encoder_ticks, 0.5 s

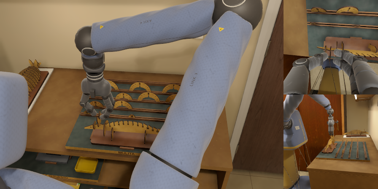R joints 125 24 -108 123 -65 24 -80, 588 5 159, 0 8 -100, 1 -100 -8, 16, tips 0 -20 177, 15 19 178, -15 19 178. Torso joints 587. Base. Camera -147 -307 905, 75 14 -65, 15 -99 -4
3474,2325,816,3451,1307,2324,1135,16,0,-20,177,15,19,178,-15,19,178,587,0,0,2048

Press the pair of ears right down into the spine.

3470,2412,811,3497,1328,2301,1197,79,0,-51,177,15,50,178,-15,50,178,588,0,0,2048
